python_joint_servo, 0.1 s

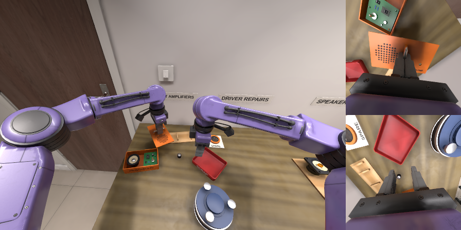R joints 111 39 85 108 -35 -113 22, 445 -103 931, 0 0 -100, -99 11 0, 40. L joints 118 18 64 75 -30 -98 15, 567 78 912, 0 0 -100, 89 45 0, 6. Torso joints 617. Base. Camera 137 1 1346, 79 1 -61, 2 -100 0
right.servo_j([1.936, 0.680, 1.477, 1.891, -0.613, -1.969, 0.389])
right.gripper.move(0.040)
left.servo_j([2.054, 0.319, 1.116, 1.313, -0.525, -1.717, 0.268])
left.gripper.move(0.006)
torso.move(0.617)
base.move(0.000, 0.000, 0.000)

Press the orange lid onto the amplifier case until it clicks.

left.servo_j([2.018, 0.443, 1.220, 1.460, -0.600, -1.777, -0.075])
left.gripper.move(0.000)
